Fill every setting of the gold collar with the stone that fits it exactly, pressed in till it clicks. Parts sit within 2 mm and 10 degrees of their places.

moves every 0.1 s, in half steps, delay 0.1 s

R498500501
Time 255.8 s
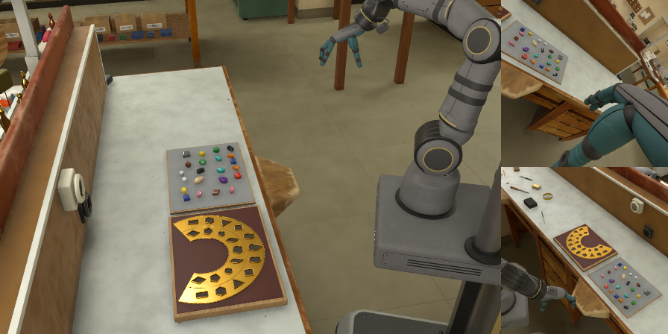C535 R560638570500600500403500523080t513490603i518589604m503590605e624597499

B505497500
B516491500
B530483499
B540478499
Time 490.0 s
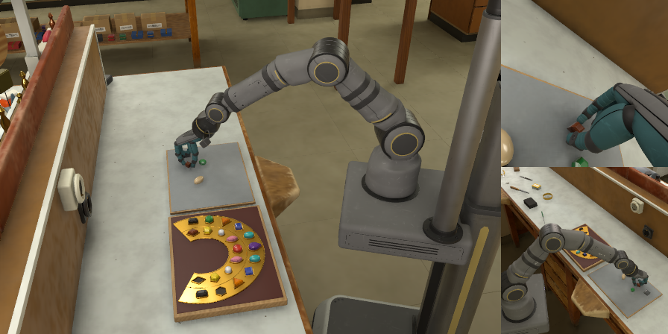C535 R452699543500600500407500537007t513525605i513553606m505537562e543614516

Rt500507499i501494500
Rt500505498i501496498
Rt500508497i501493497m500500497
hold
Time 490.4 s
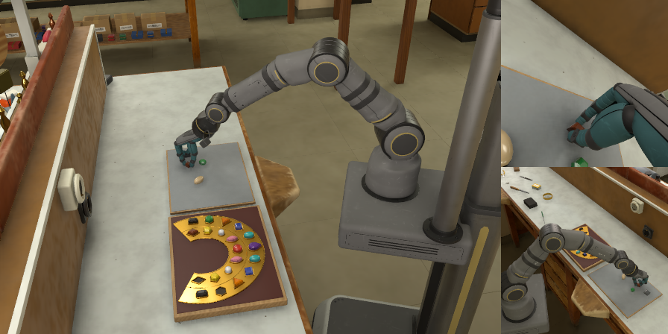C535 R452699543499600500407499537003t513528605i513551606m505537562e543614516

hold
Rt501507498m501500497
hold
hold
R501482502m500500497
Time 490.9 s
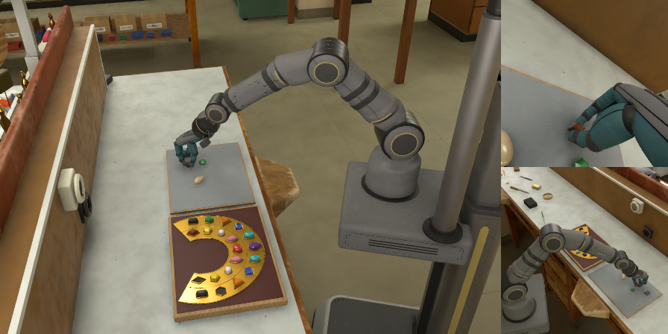C535 R452699543499600500407499537003t513528605i513550606m506537558e543614516

R502464499
R503454488500490500500
R504458471500480500500
R509464447500468500500
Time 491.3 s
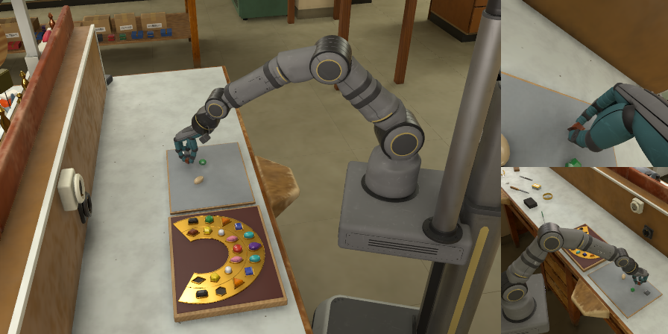C535 R452694542499600500407499536003t513528605i513550606m506537555e545612516

R512468426500462500500
R516476402500458500500
R517488386499456498500
R520496376499456498500
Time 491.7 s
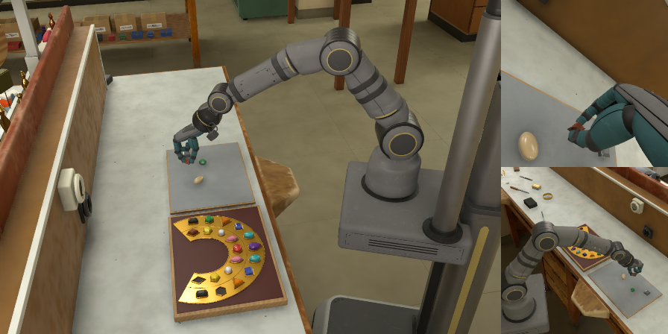C535 R455689528499600500401499512003t513528605i513550606m506537555e551607517

R519498374499454498500
R520498374500454500500
R520500374498456501500
R520500374498456501500
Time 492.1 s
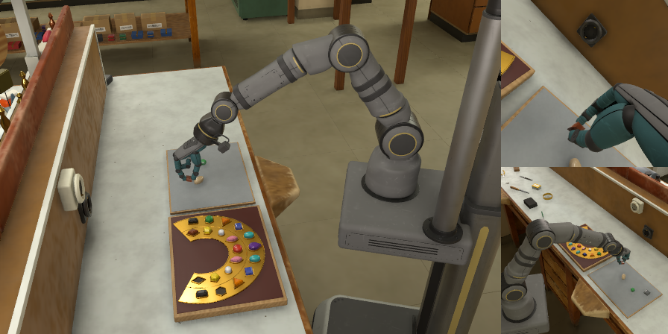C535 R458688506500600501401500485003t513528605i513550606m506537555e553605515

R519500374497456499500
R520500376499456498500
R519500374499456498500
R520498374500456500500
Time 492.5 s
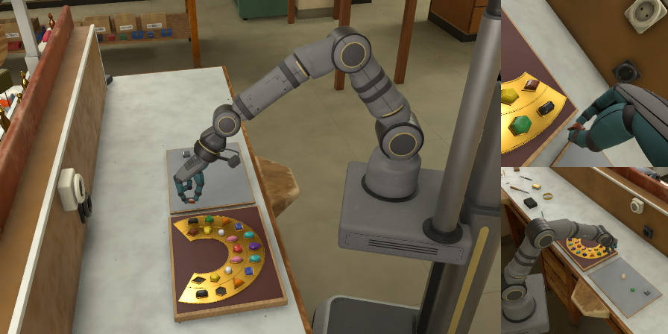C535 R462689483500600500409500459003t513528605i513550606m506537555e552606513

R520498374498454501500
R521498375498454501500
R519498374498454501500
R519502374500456500500
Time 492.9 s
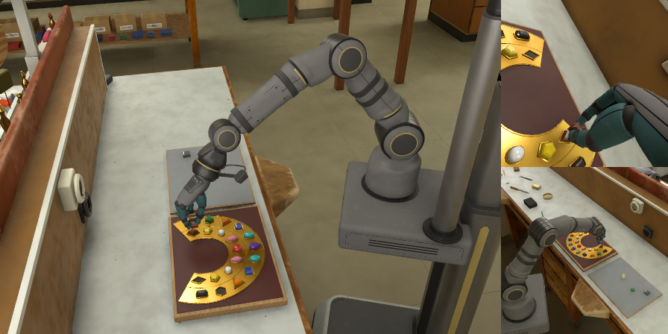C535 R465688461500600500423500436003t513528605i513550606m506537555e548610510

R520504376500456500500
R518508388500456500500
R515510405498458501500e467544467
R511512429497462499500e470542474
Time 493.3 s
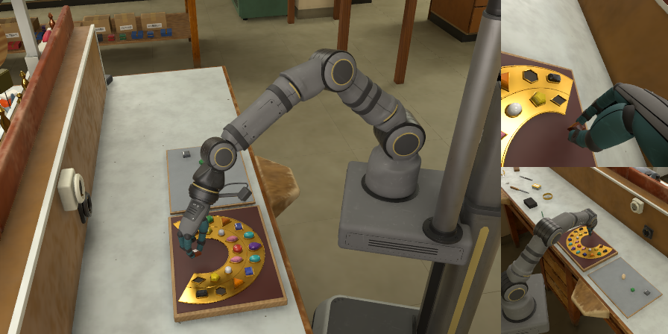C535 R469689440500600501443501418003t513528605i513550606m506537555e541617504

R507512453497468499500
R504506476498480501500
R503502492
hold
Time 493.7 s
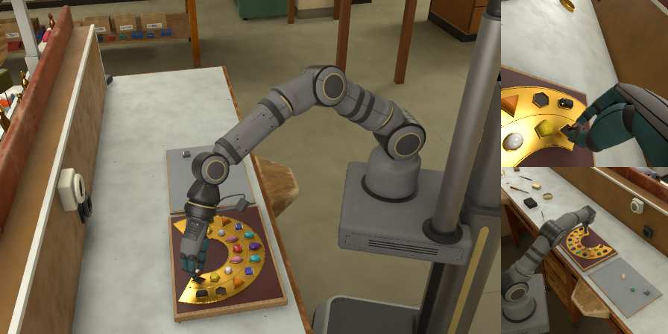C535 R470691431500600500459500409003t513528605i513550606m506537555e538621501

hold
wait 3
R500498504
hold
hold
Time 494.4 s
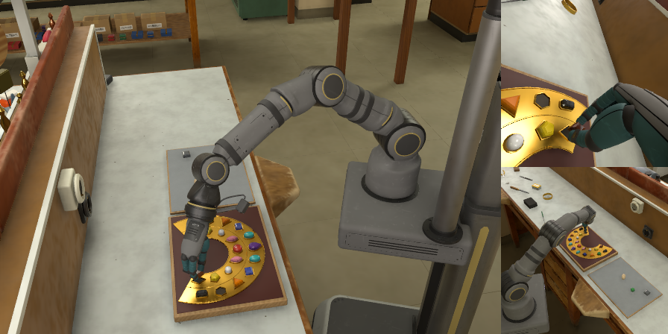C535 R470691431500600500459500409003t513528605i513550606m506537555e538621502

hold
R501504502497500499500
R501510502496502500500
R499514503
R499514503496502502500
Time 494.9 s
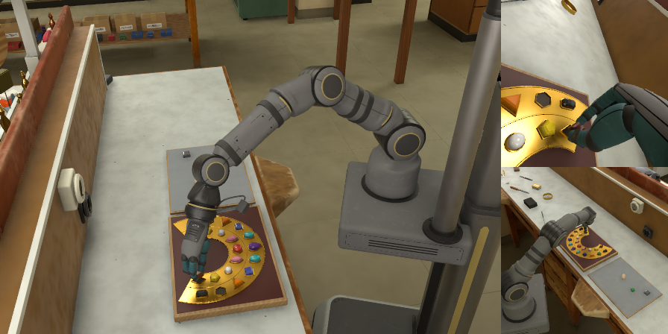C535 R470693431500600498458498409003t513528605i513550606m506537555e538622502

R501512502
R501510502
R501506502
hold
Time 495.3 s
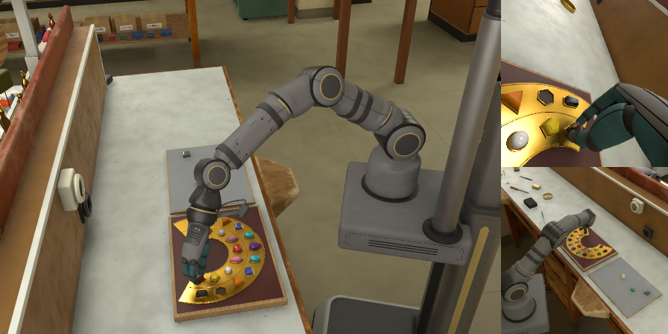C535 R470695431499600497458497409003t513528605i513550606m506537555e537622503

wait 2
Rt501503499i501496499
R501498502t500499500i500499500
R501496502i500501500
Rt500499500i500502500
R501494502t500498500i500503500
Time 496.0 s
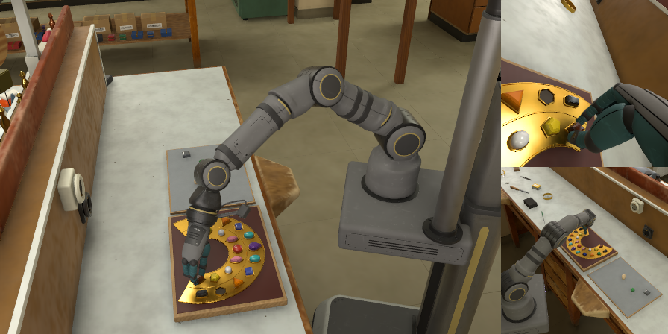C535 R470695431499600497458497409005t513526605i513551606m506537555e537622503

R499490503t500497500i499503500
R499478503507500497500t500496500i499505500m500500502
R500470504513500494500m500500504
R504474514518500492500i500502500
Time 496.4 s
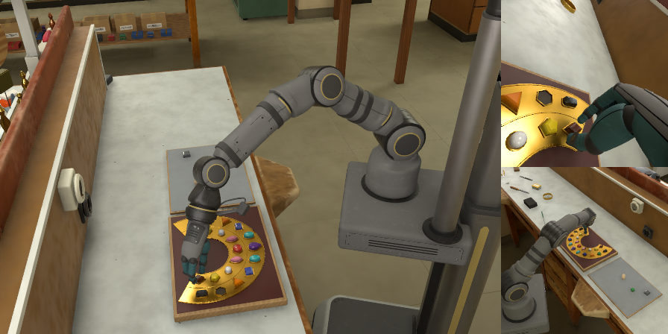C535 R470692431501600501458501409011t513523605i512557606m506537557e538622501

R506484526519500493500m500501503
R506494526513500494500m500500502
hold
R501500506502500499500m499500502
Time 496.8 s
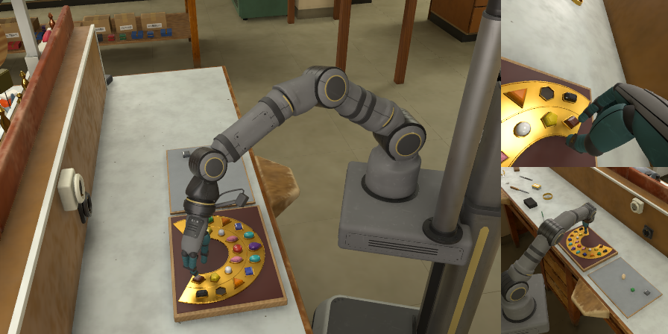C535 R471690435504600509458510410012t513522605i513557606m506537560e539621500

hold
R501498502
R501500502m500500501
R501504502
R501508502
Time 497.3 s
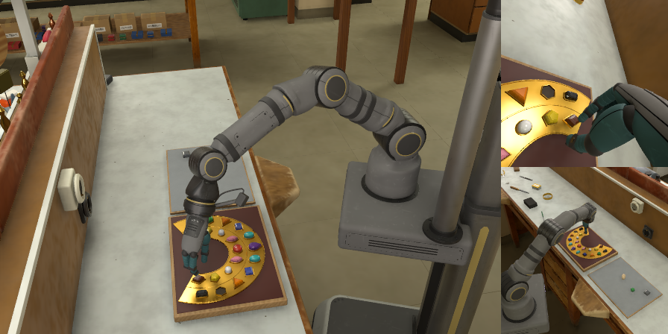C535 R471690435504599509458510410012t513522605i513557606m505537562e539621500

R501512502
R501514502
R500516500
R501518502
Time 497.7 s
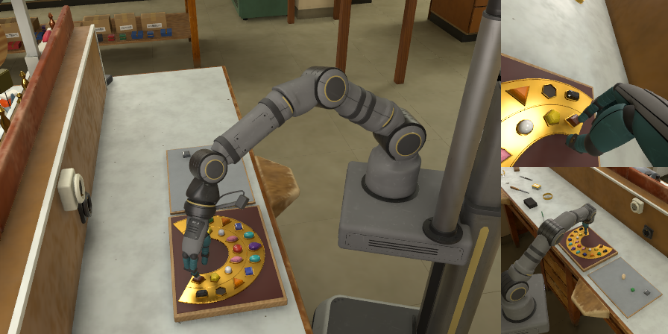C535 R471692435504600509458510410012t513522605i513556605m505537562e539621500

R501522502i500501500
R502522504i500502500
hold
Ri500504501
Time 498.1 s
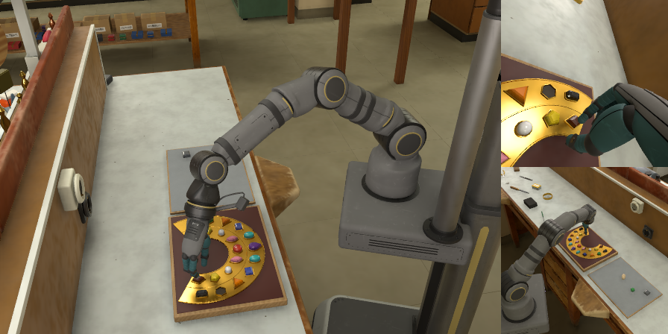C535 R471692434503600508458508410011t513522605i513554604m505537562e538621500

hold
Ri500505502
hold
R502516504t500497500i500508502
R502500504i500509502
R503482505t500498500i500510502
R501478517502502499500
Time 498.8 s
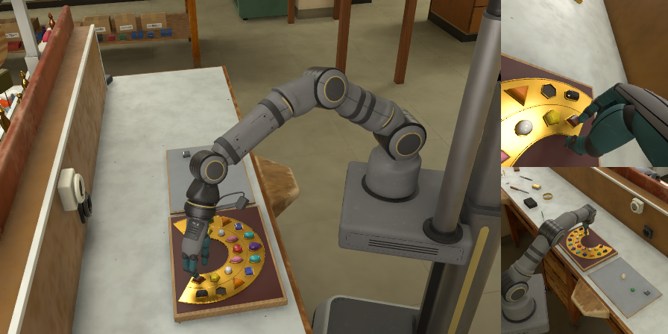C535 R471692435504600509458510410016t512519605i513559606m505537562e539621500

R499478531500506500500
R496484557498510501500i499497499
R494488578498512501500
R492492601498514501500i500496499
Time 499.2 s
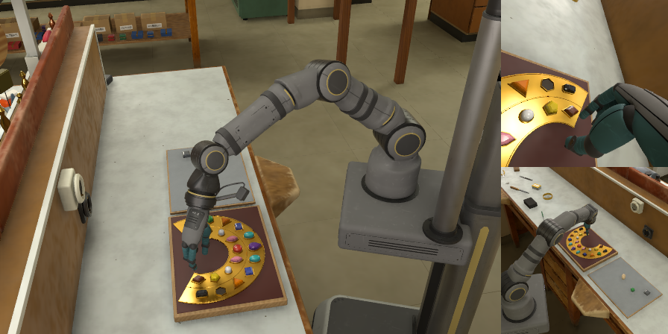C535 R470689443504600508454509412017t512519605i512562606m505537562e541617504

R492496616498514501500
R491498628498514501500
R492500630498514501500i500499500
R492500630498512501500
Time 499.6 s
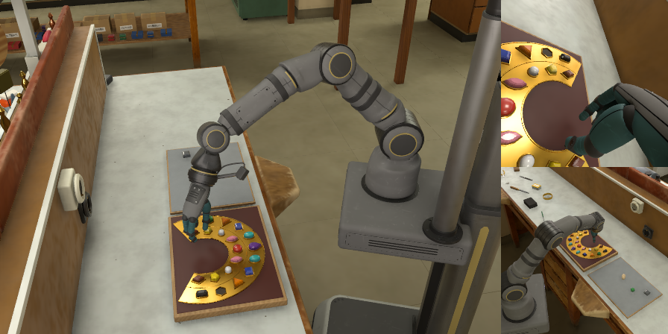C535 R469688464503600506446507416016t512519605i513560605m505537562e545612515

R491500628498514501500
R491498628498514501500
R491498628498514501500
R491500628498514501500
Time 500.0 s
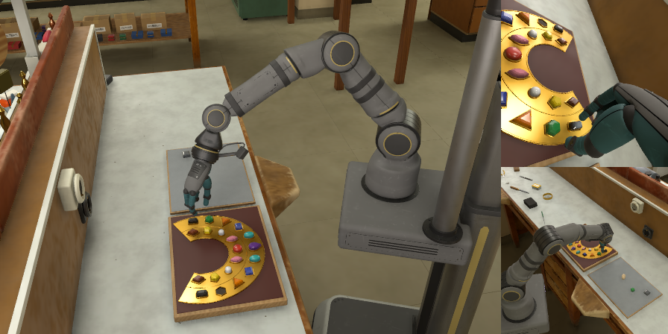C535 R467688486503600505439505421016t512519605i513560605m505537562e549609524

R491500628496514502500
R491500628498514501500
R491500628498514501500
R491500628498514501500
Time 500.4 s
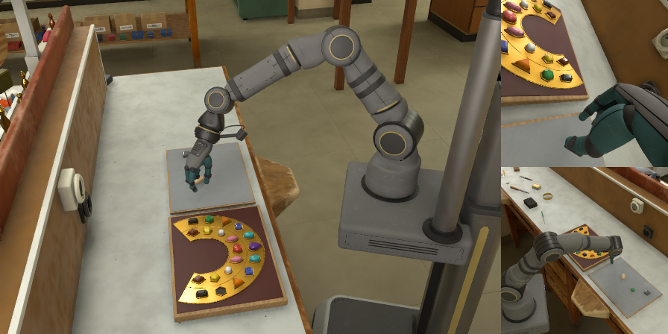C535 R465688508502600503433504426016t512519605i513560605m505537562e552610532

R491500628497514504500
R491504628499514503500
R490506626499514503500
R491514614498514501500
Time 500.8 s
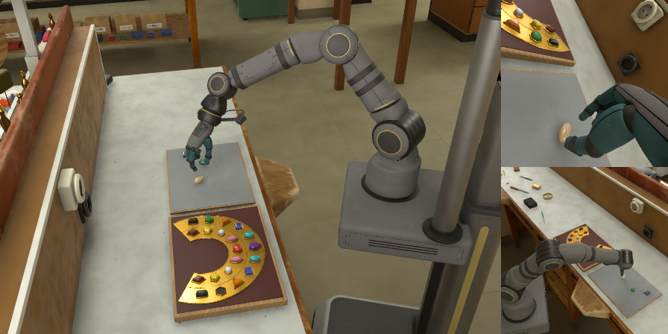C535 R464689530501600501427502432016t512519605i513560605m505537562e552613540

R494518600498514501500
R496522572498512501500
R497522550499510503500
R499516527
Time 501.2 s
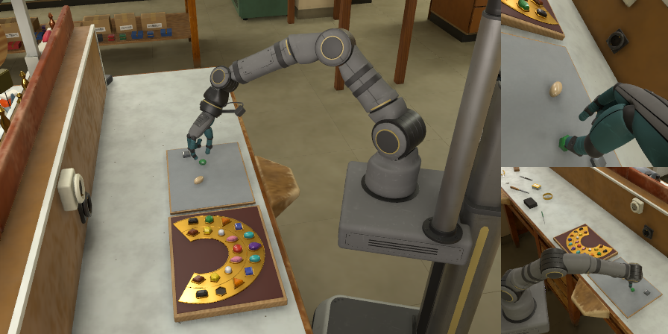C535 R463692545501600500422500438016t512519605i513560605m505537562e551617545

hold
hold
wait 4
R499500498
hold
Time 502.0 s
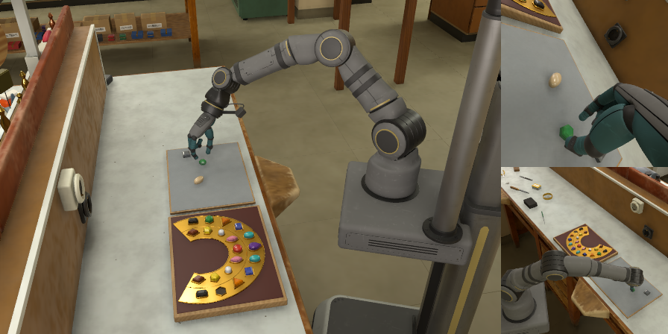C535 R462693546500600500421500439016t512519605i513560605m505537562e551617546

hold
hold
R501508502
R501518502
R501524502
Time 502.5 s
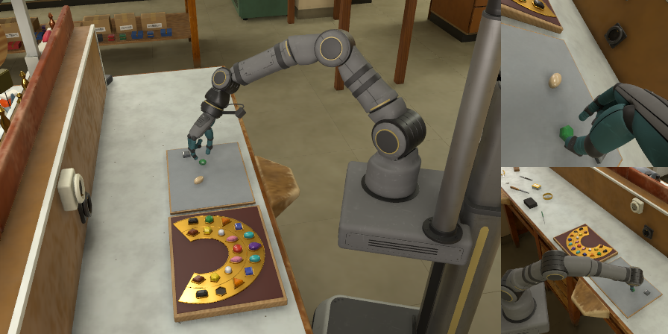C535 R462694546500600500421500439016t512519605i513560605m505537562e551618546

R501524502
R500520500
R500516500
hold
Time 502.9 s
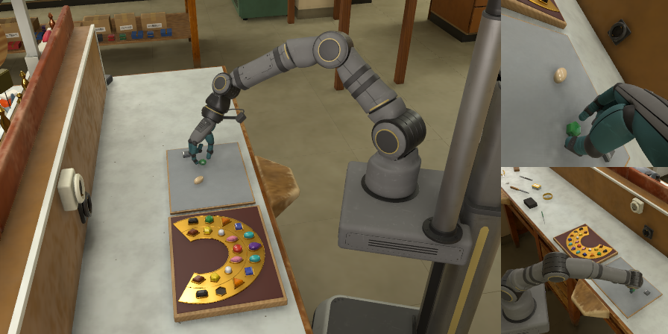C535 R463698546500600500421500439016t512519605i513560605m505537562e550619547

hold
hold
Rt500503500i500498500
Rt500506500i500495500
R501502502
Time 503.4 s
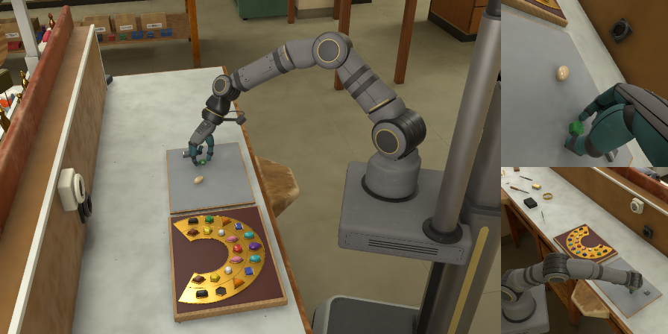C535 R463699546500600500421500439014t512521605i513558605m505537562e550619547

Rt500506500i500495500
Rt500506500i500495500
Rt500506500i500495500
Rt500504499i500498500
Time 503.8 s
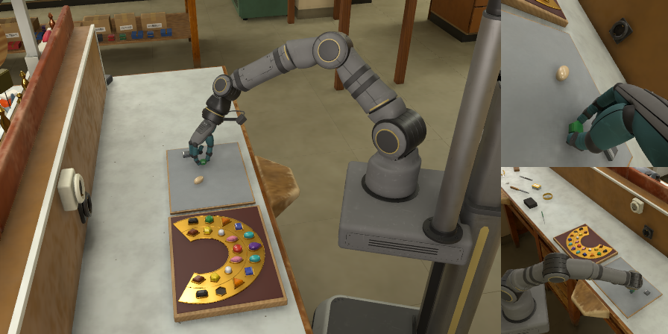C535 R463699546500600500421500439008t513525606i513553606m505537562e550619547

Rt501507498i501496499
Rt501508497i501494498m500500497
Rt501509498i501492498
hold
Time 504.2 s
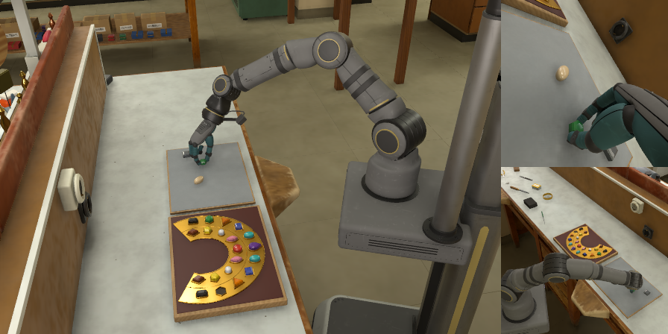C535 R463699546500600500421500439006t513526605i513553606m505537561e550619547

Rm500500497
hold
hold
R500484500m500500497
R499466498
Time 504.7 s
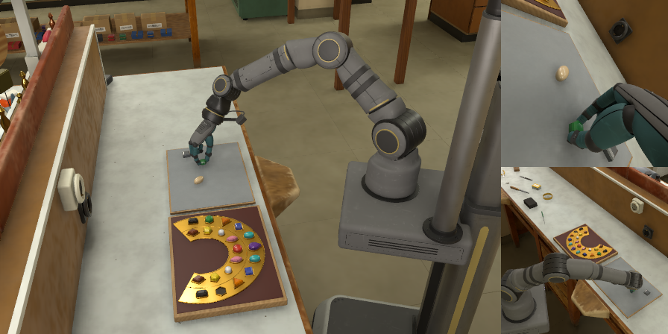C535 R463699546500600500421500439006t513526605i513552606m505537557e550619547

R500454487500496500500
R504456471500492500500
R508462446500490500500
R513468423500488500500
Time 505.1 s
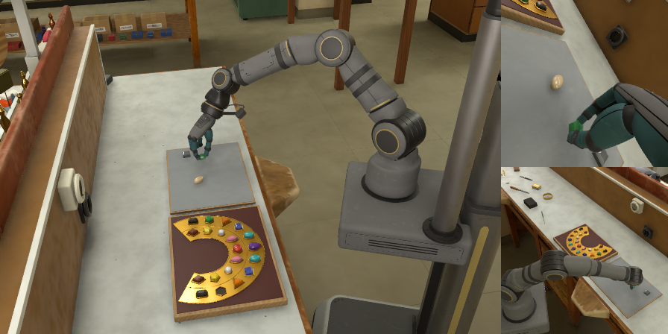C535 R463692543500600500423500437006t513526605i513553606m505537555e552615544

R517478399500486500500
R519488385499484498500
R520496376499484498500
R519500374499484498500
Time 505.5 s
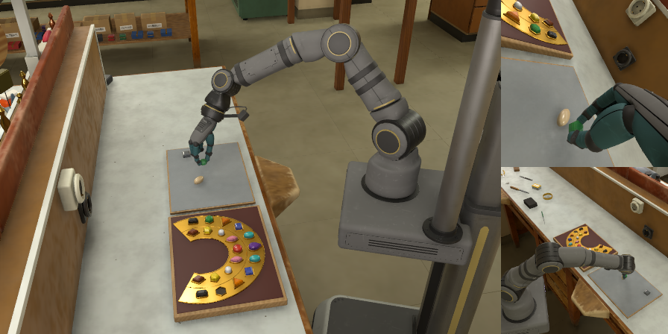C535 R466688525500600500428500430006t513526605i513553606m505537555e554610538

R519500374500484500500
R520498376498486501500
R520498374498486501500
R520498374498486501500
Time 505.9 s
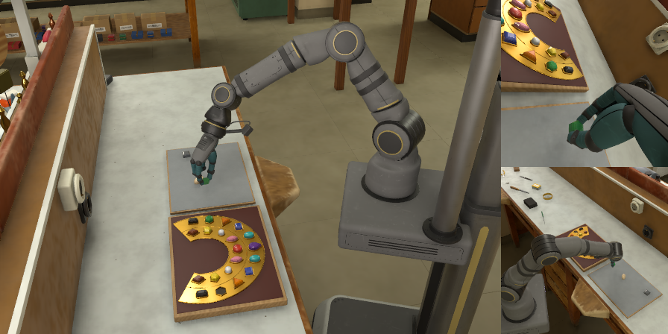C535 R469688503500600500435500424006t513526605i513553606m505537555e554608531

R520500374500484500500
R521500375500484500500
R521500375500484500500
R520498376500486500500
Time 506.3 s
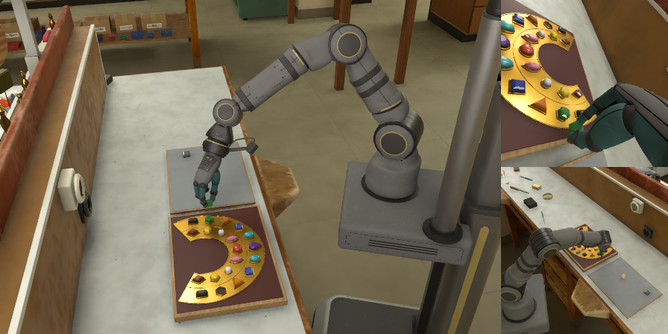C535 R473688481500600500442500418006t513526605i513553606m505537555e552607524

R519498374500486500500
R519498374498484501500
R520498376498484501500
R520500376498484501500
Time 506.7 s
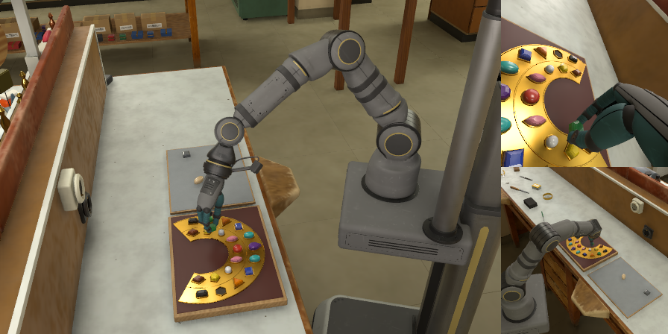C535 R476688458500600500450500413006t513526605i513553606m505537555e549609516

R521502375500486500500
R520504376500486500500
R518508388500486500500
R517510404498486501500
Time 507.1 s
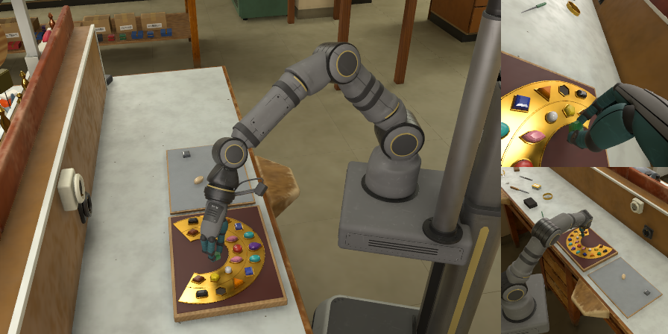C535 R480689436500600501458501409006t513526605i513553606m505537555e545613505

R514512430498486501500
R509510454498490501500
R502508477498494501500
hold
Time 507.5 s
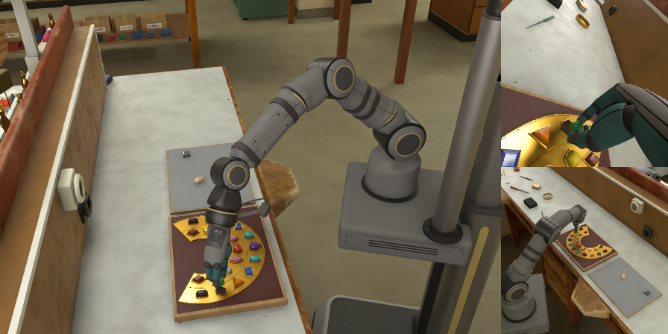C535 R482691424500600500465500406006t513526605i513553606m505537555e542617500

R500500500
hold
hold
hold
Rt499508498
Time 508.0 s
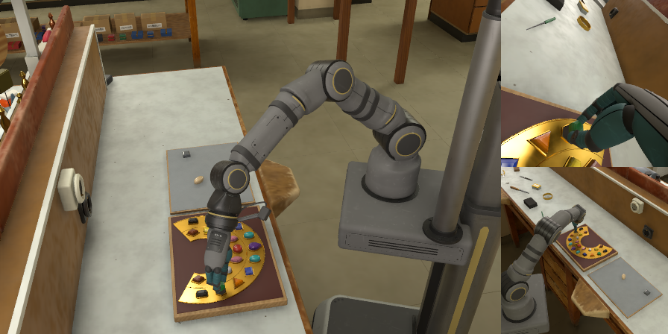C535 R482692423500600500466500406006t513526605i513553606m505537555e542617500

R500498504
hold
hold
hold
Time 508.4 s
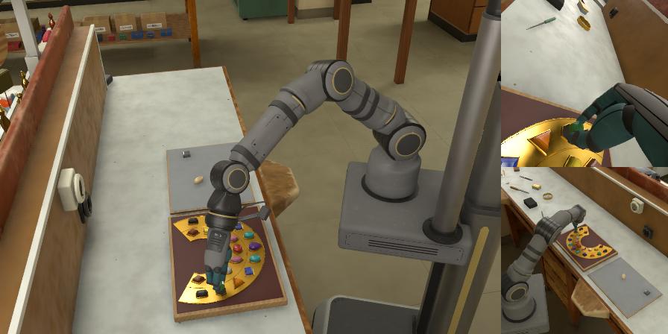C535 R482691424500600500466500406006t511526605i513553606m505537555e542617500

R501502502496506502500t502508498
R502508504494512501500
R502512504494512501500
R500512504
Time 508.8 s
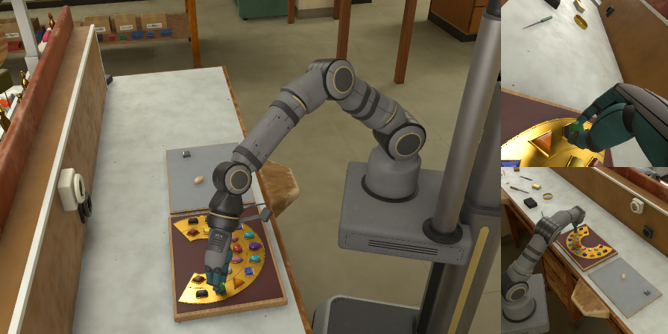C535 R482693424499600497461497408006t512526605i513553606m505537555e542617501

R499512503
R499510503
R501506502
hold
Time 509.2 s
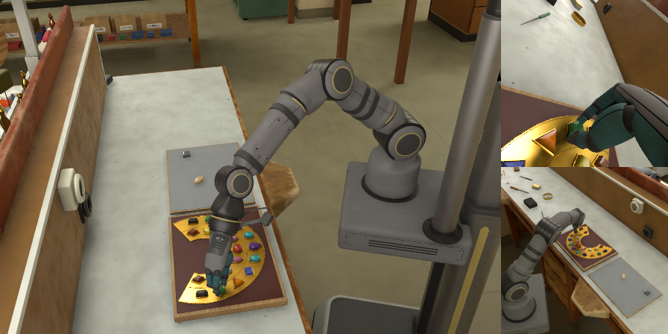C535 R482695424499600497460497408006t512526605i513553606m505537555e542617501

R501500502
hold
hold
Rt501504499i501496499
